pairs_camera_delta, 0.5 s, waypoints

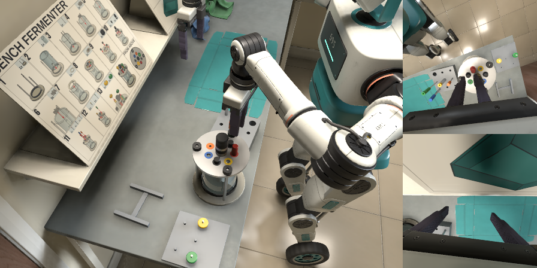R -33 -330 1226, -1 63 77, 41 -70 58, 128. L 98 -19 913, -1 63 78, -48 68 -56, 26. Base. Camera 973, 0 -63 -77

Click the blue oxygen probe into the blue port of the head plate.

R: position x=+0 y=+0 z=+0 | L: position x=-4 y=-104 z=+166 rotation rx=-0.3 ry=+2.8 rz=+3.2 grip=+4 | base forward=+0 left=+0 turn_left=+0.0
